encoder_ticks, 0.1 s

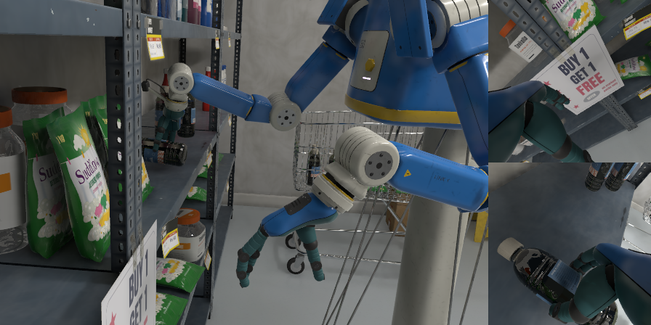R joints 28 14 -4 86 -1 -105 116, 623 -262 58, 33 33 -88, -19 -89 -41, 53, tips 16 14 125, 21 82 125, 4 83 125. L joints -19 25 23 118 39 -71 -12, 397 433 37, 0 0 -100, -100 0 0, 96, tips 15 12 123, 21 -106 124, 4 -106 125. Torso joints 740. Base. Camera 550 1051 384, -13 -96 -26, -99 12 5
2369,2207,2001,3022,2042,854,3365,53,16,14,125,21,82,125,4,83,125,1830,2335,2307,3394,2497,1244,1914,96,15,12,123,21,-106,124,4,-106,125,740,0,0,2048

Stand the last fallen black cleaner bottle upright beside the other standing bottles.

2307,2227,1986,3129,2011,899,3393,39,17,43,118,21,62,122,4,72,123,1828,2334,2307,3395,2498,1245,1913,96,15,12,123,21,-106,124,4,-106,125,741,0,0,2048
